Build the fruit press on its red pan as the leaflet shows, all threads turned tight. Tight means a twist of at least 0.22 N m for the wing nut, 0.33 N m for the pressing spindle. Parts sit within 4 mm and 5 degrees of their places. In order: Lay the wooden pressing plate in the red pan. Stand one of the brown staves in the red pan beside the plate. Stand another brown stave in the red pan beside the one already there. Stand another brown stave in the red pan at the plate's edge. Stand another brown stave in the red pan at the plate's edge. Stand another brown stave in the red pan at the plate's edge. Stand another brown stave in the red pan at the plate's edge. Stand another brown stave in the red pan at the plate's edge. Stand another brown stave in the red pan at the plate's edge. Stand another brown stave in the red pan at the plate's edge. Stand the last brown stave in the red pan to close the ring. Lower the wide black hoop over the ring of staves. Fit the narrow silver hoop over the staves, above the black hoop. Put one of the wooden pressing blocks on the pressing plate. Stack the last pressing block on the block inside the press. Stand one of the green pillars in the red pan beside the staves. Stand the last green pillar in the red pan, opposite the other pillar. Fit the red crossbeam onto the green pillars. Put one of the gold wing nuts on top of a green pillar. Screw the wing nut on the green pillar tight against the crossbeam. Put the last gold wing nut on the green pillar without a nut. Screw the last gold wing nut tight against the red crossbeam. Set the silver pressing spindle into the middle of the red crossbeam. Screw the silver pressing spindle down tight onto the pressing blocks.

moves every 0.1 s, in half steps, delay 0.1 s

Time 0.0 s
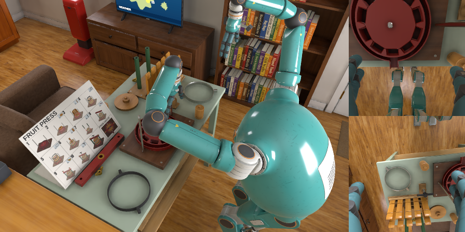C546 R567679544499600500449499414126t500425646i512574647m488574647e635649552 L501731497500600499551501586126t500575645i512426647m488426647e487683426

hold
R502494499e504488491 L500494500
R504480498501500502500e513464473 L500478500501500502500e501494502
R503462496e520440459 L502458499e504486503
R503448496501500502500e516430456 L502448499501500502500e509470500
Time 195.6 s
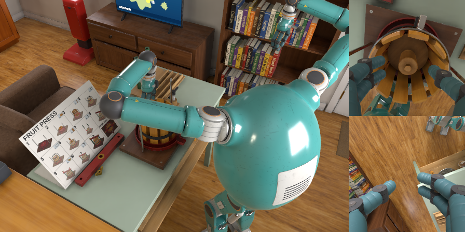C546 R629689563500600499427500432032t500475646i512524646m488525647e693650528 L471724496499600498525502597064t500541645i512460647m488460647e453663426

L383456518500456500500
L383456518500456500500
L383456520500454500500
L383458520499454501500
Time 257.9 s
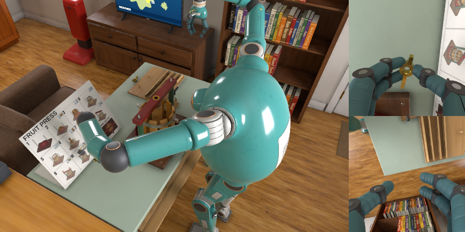C546 R530689590500600500420500560038t500472645i512527646m488526646e601655600 L422757443503600498417503555010t500516645i512489647m488489646e459678384

L551416568500516498500
L552418570500516498500
L552418570500516500500e489466541
L551418568500514500500
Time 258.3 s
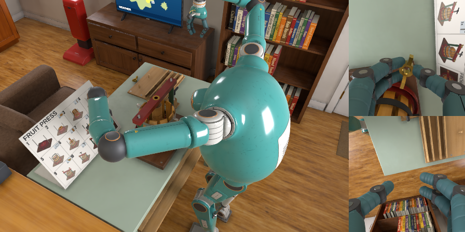C546 R530689590500600500420500560038t500472645i512527646m488526646e601655600 L433738458503600498424503565010t500516645i512489647m488489646e458671389

L555416567500516500500
L561420556500516498500
L571416540500516498500
L579418520500516500500
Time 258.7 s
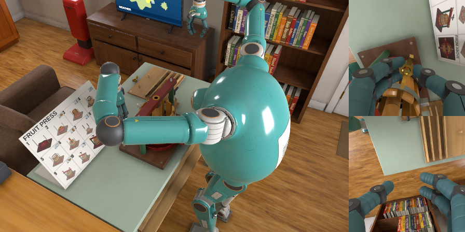C546 R530689590500600500420500560038t500472645i512527646m488526646e601655600 L445720471502600498432503573010t500516645i512489647m488489646e456664398

L587422498500516500500
L592434481500514498500
L594446472500514498500e518462478
L575478476498512498500
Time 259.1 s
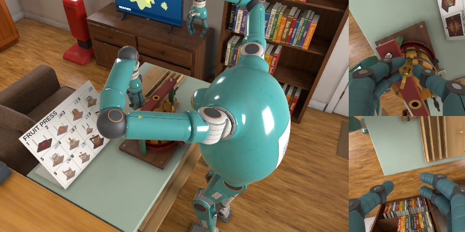C546 R530689590500600500420500560038t500472645i512527646m488526646e601655600 L465704470502600498441503581010t500516645i512489647m488489646e458656399

L535522489498510498500
L508536499500506498500
L498522500
L500506500
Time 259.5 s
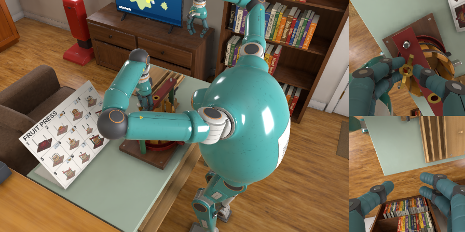C546 R530689590500600500420500560038t500472645i512527646m488526646e601655600 L472707468502600496446504584010t500516645i512489647m488489646e459654397

hold
L500500500
L491502496
L481506485498500500500
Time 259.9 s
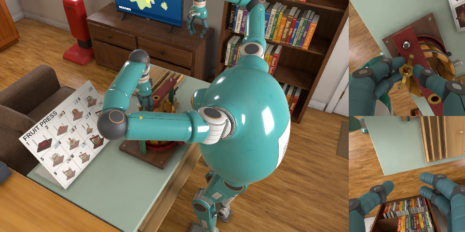C546 R530689590500600500420500560038t500472645i512527646m488526646e601655600 L472707468502600497446504584010t500516645i512489647m488489646e459654397

L476508480498500498500
L474508479498500498500
L479506484
L491504494498500500500
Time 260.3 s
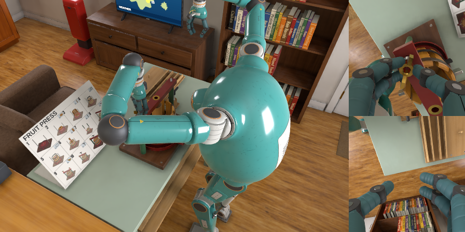C546 R530689590500600500420500560038t500472645i512527646m488526646e601655600 L467709464503600495446506584010t500516645i512489647m488489646e460656393

hold
hold
hold
L500502498
L500506500t500475487m500521489
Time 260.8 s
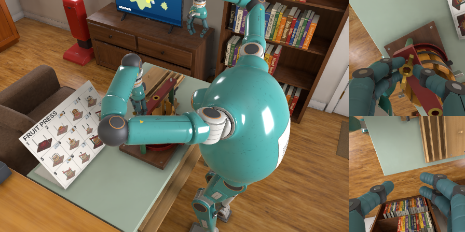C546 R530689590500600500420500560038t500472645i512527646m488526646e601655600 L466709463503600494446506584010t500516645i512489647m488489646e460656393

L500508500
L500510500
L500510500
L500510500
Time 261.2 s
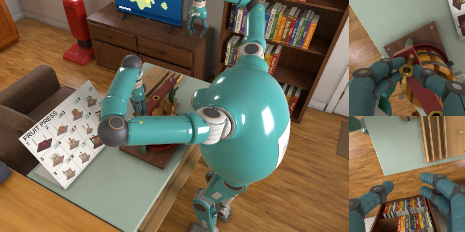C546 R530689590500600500420500560038t500472645i512527646m488526646e601655600 L466711463503600494446506584010t500516645i512490647m488489646e460657392

L500500500
hold
hold
hold
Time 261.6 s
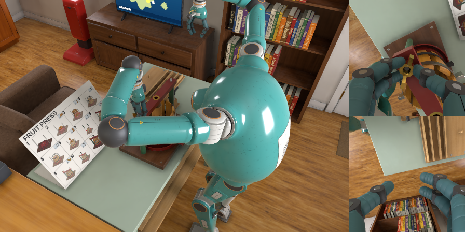C546 R530689590500600500420500560038t500472645i512527646m488526646e601655600 L466711463503600494446506584010t500516645i512490646m488489646e460657392

hold
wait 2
L500502500500504500500
L500502500500520500500
L500502500500542500500
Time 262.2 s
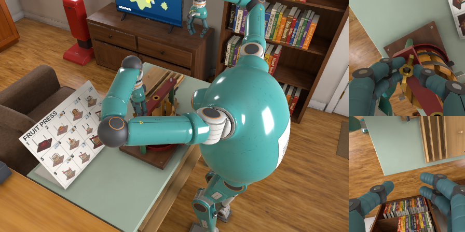C546 R530689590500600500420500560038t500472645i512527646m488526646e601655600 L466711463503600494447506585010t500516645i512490646m488489646e460657392

L500502500498568500500
L502502500498588500500
L502502500500598500500
L502502500500600500500e500506498
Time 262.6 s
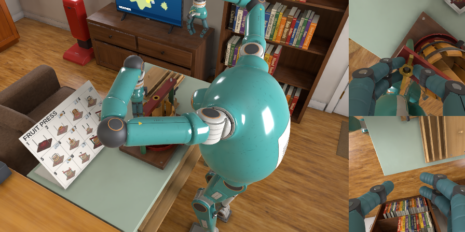C546 R530689590500600500420500560038t500472645i512527646m488526646e601655600 L466711463499600494501506600010t500516645i512490646m488489646e459659393

L500502500498598502500
L500502500498600502500
L500502500500600500500
L500502498500598500500e502506489
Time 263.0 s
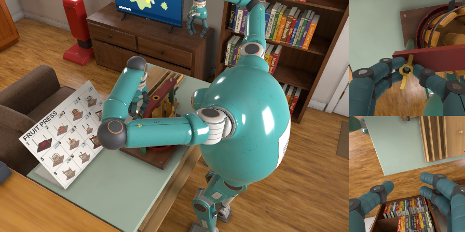C546 R530689590500600500420500560038t500472645i512527646m488526646e601655600 L466711463495600495561507579010t500516645i512490646m488489646e459661393

L500500498500598500500
L500500500498598500500
L500502500498598502500
L500502500500596502500
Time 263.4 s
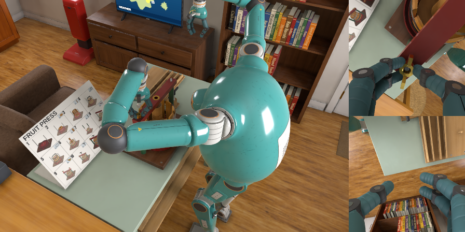C546 R530689590500600500420500560038t500472645i512527646m488526646e601656600 L466711463494600500600506507010t500516645i512490646m488489646e459663391

L498500500500578500500e505502485
L498500500500556500500
L498500500500530500500
hold
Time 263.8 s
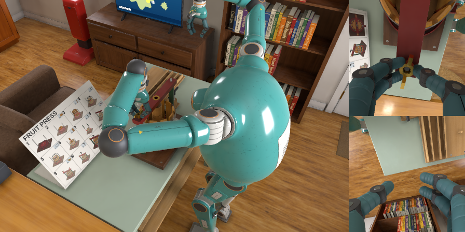C546 R530689590500600500420500560038t500472645i512527646m488526646e601655600 L466711463495600504590506457010t500516645i512490646m488489646e460664388

hold
L500500500t500481492i500518492m500516493
L500498500498500500500t500493498i500506498m500506498
L500498498498500498500t500501500i500499500m500499500
L498500498t500502500i500498500m500498500
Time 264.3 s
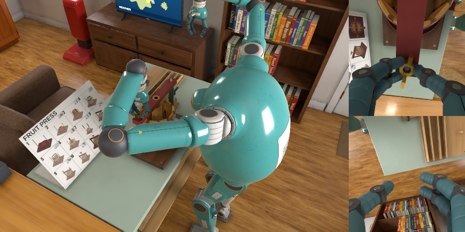C546 R530689590500600500420500560038t500472645i512527646m488526646e601655600 L466711463495600503589505456011t500517645i512489647m488488646e459664389

L497498494500500498500t500503499i500497499m500497499
L495494493t500503499i500497499m500496499
L493494493498500498500t500513500i500484499m500486500
L489494494t500516501i500477499m500482501
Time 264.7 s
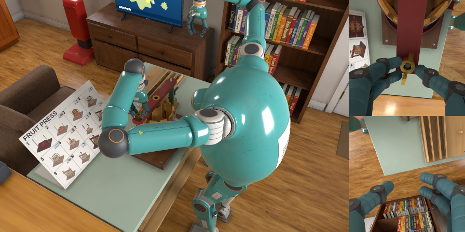C546 R530689590500600500420500560038t500472645i512527646m488526646e601655600 L465710462497600502589504456020t500521645i512484646m488485646e460664388

L487494496500500498500t500511501i500482500m500485501
L485494497499500496500t500504500i500492500
L481496495i500500501
L479500498498500498500
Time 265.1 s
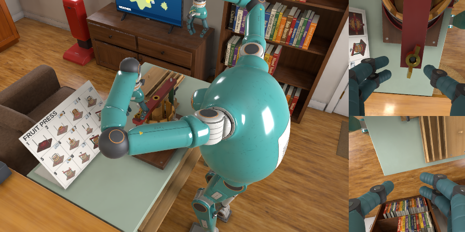C546 R530689590500600500420500560038t500472645i512527646m488526646e601655600 L462709461499600501590502455050t500534645i512465646m488468647e460664387

L478502500i500501500
L476500502
L476500504500496498500
L477500506500492498500
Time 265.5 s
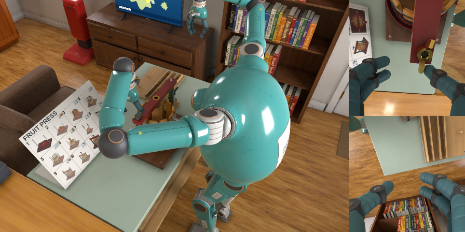C546 R530689590500600500420500560038t500472645i512527646m488526646e601655600 L457709461500600500590500456050t500534645i512467647m488468647e460665388

L475500517500486500500
L475500529500482502500
L488500535500482502500
L503500536500482500500t500497500
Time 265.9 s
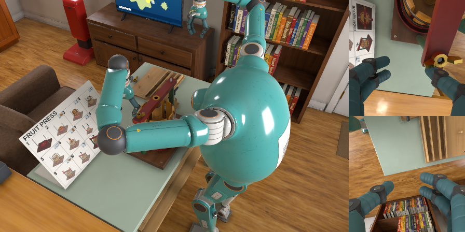C546 R530689590500600500420500560038t500472645i512527646m488526646e601655600 L453709465500600500594500466052t500536646i512467647m488468647e458666392

L520500531500482500500t500497500
L534502520500482500500t500498500
L541502502500482500500
L542502486500482500500t500502500
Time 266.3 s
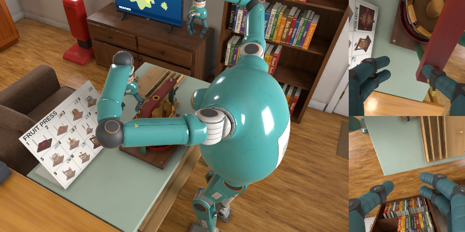C546 R530689590500600500420500560038t500472645i512527646m488526646e601655600 L457709471500600500598500479047t500531645i512467647m488468647e456666398

L533500469500482500500
L520500457500480500500t500504501
L503500453500482500500t500504501
L489502453500482498500t500504501
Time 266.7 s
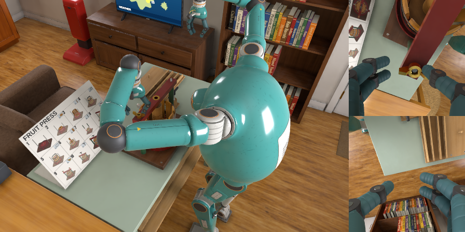C546 R530689590500600500420500560038t500472645i512527646m488526646e601655600 L463709464499600500600501493048t500532645i512467647m488468647e458664392

L473502462500482498500
L461500477500482500500
L458500494500482500500e504496491
L461500509500482500500t500498499
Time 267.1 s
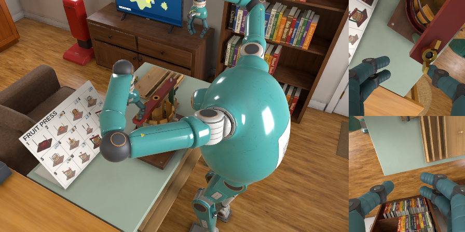C546 R530689590500600500420500560038t500472645i512527646m488526646e601655600 L457709457500600500600500507054t500538646i512467647m488468647e462664384

L470500524500482502500t500496499
L484500534500482502500t500495499
L503500538500482500500
L521500535500482500500t500497500
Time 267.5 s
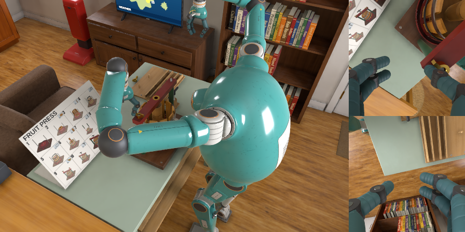C546 R530689590500600500420500560038t500472645i512527646m488526646e601655600 L452710462500600500598500520050t500534645i512467647m488468647e460664388

L535500522500482500500
L542502508500482500500t500501500
L543502490500482500500t500503500
L538502475500482500500t500504500
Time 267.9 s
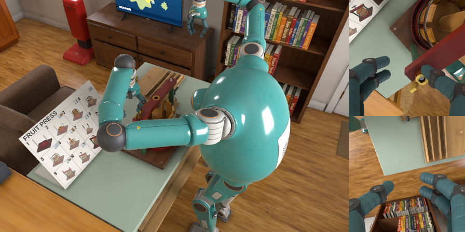C546 R530689590500600500420500560038t500472645i512527646m488526646e601655600 L459710466500600500594500534046t500530645i512467647m488468647e458664393

L526500463502482500500t500505500
L514500455500482500500t500504501
L495500454500482500500t500503501
L480502459500482498500
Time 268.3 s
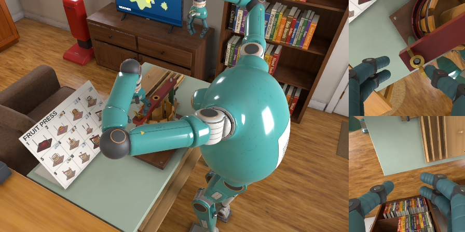C546 R530689590500600500420500560038t500472645i512527646m488526646e601655600 L464710458499600500588501547052t500536645i512467647m488468647e461662385

L466502472500482498500t500499500
L461500489500482500500
L463500507500482500500t500496499
L470500522500482500500t500495499e488498521
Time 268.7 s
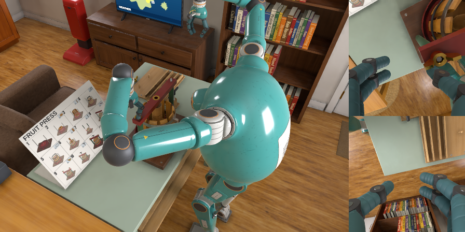C546 R530689590500600500420500560038t500472645i512527646m488526646e601655600 L458710453500600500581500558054t500538646i512467647m488468647e465662380

L482500534500482502500
L498500541500480502500t500497500
L517500537500480500500
L534500528500482500500
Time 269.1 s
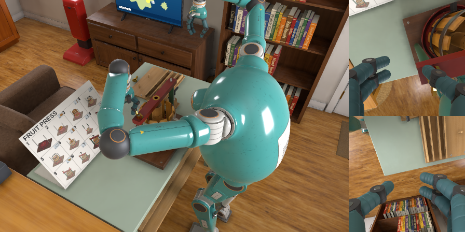C546 R530689590500600500420500560038t500472645i512527646m488526646e601656600 L454710459500600500573500568048t500532645i512467647m488468647e461662386

L543500512500482500500t500503501
L546502495500482500500t500504501
L543502480500482500500t500504501
L534500467500482500500t500504500
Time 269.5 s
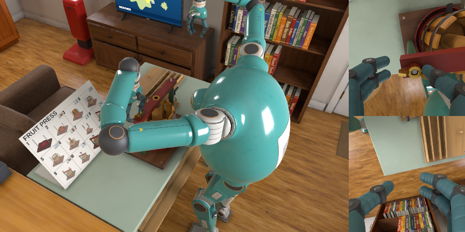C546 R530689590500600500420500560038t500472645i512527646m488526646e601656600 L464710461500600500562500579048t500532646i512467647m488468647e460661388

L518500458500482498500t500503500
L502502455500482498500
L484502460500482500500
L472500471500482500500t500498500
